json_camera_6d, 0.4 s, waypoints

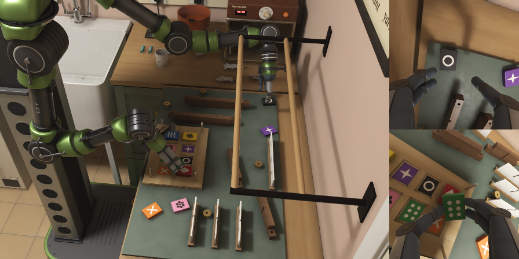R -68 113 1345, 53 69 49, 39 32 -87, 35, tips 0 -26 144, 12 26 146, -12 26 146. L 286 -146 1626, 1 73 68, 5 68 -73, 64, tips 0 41 145, 12 -40 146, -12 -40 146. Base. Camera 1091, 1 -72 -69
{"right": {"position": [-0.068, 0.113, 1.345], "rotation": [0.754, -0.650, 0.096, 0.386, 0.319, -0.866], "gripper": 0.035, "thumb": [0.000, -0.026, 0.144], "index": [0.012, 0.026, 0.146], "middle": [-0.012, 0.026, 0.146]}, "left": {"position": [0.286, -0.146, 1.626], "rotation": [0.999, -0.041, 0.036, 0.054, 0.678, -0.733], "gripper": 0.064, "thumb": [0.000, 0.041, 0.145], "index": [0.012, -0.040, 0.146], "middle": [-0.012, -0.040, 0.146]}, "base": [0.000, 0.000, 0.000]}

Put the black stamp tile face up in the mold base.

{"right": {"position": [-0.090, 0.076, 1.384], "rotation": [0.983, -0.159, -0.086, 0.041, 0.660, -0.750], "gripper": 0.020, "thumb": [0.000, -0.012, 0.140], "index": [0.012, 0.015, 0.143], "middle": [-0.012, 0.015, 0.143]}, "left": {"position": [0.304, -0.143, 1.653], "rotation": [0.998, -0.036, 0.048, 0.059, 0.694, -0.718], "gripper": 0.065, "thumb": [0.000, 0.041, 0.145], "index": [0.012, -0.040, 0.146], "middle": [-0.012, -0.040, 0.146]}, "base": [0.000, 0.000, -0.001]}
